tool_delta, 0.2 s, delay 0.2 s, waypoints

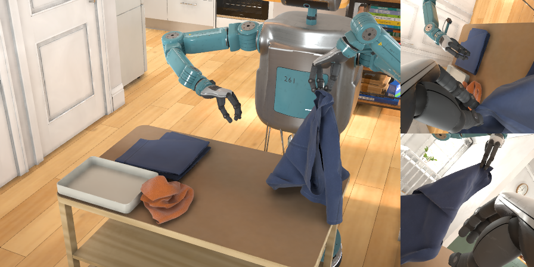R 114 788 1590, 41 82 -41, 58 -58 -58, 27, tips 15 26 124, 21 67 125, 4 68 125. L 359 611 1400, -16 93 -34, 72 -13 -68, 1, tips 16 -36 126, 22 -52 126, 4 -51 126. Base. Camera 1829, 0 47 88, 100 0 0

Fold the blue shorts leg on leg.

R500500500500500500501t500501500i500501500m500499501 L494502483500501500499t500482494i498510496m500506497 B500500500
